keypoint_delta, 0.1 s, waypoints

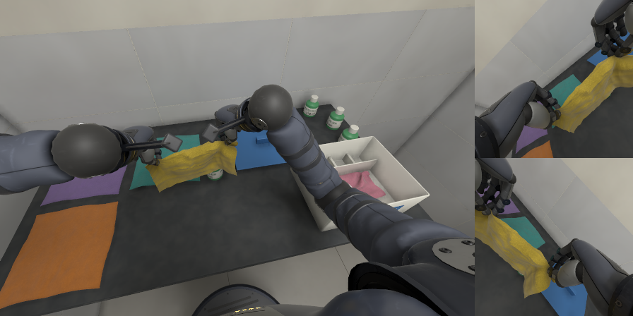R -27 370 372, -7 99 13, -53 -14 83, 0, tips 16 44 122, 21 57 125, 4 56 124, -12 54 122, -28 55 109. L -202 369 304, -2 99 14, 15 14 -98, 0, tips 16 -42 123, 21 -55 126, 4 -53 124, -12 -49 122, -28 -51 109. Base. Head -15 50. Camera 607, 0 77 64, 100 0 0

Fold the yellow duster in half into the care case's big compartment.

R590480546498499509486496510t500505498i499495498m500500501r500501500l500500500 L601479525488499507484497506t500492497i499508497m500501499r500500500l500499500 B500500500 E499500
